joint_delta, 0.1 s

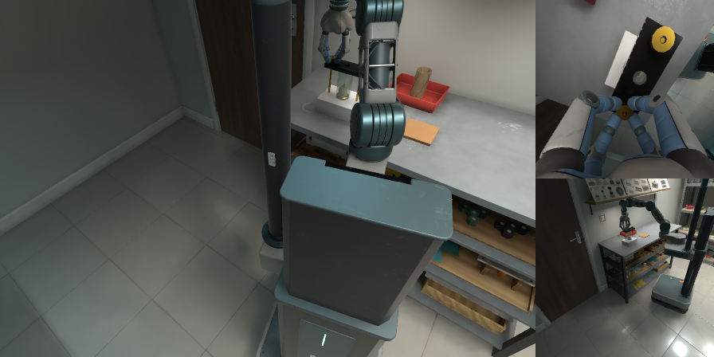R joints 0 -20 31 60 -39 90 -85, 617 194 1067, 0 0 -100, -81 59 1, 21, tips 0 -20 156, 20 0 157, 0 20 157, -20 0 157. Torso joints 576. Base. Camera -452 12 1564, 63 28 -73, 36 -93 -5

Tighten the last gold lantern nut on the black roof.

R559408511482576507748485t500514492i476500487m500476487r525500486 B500500500
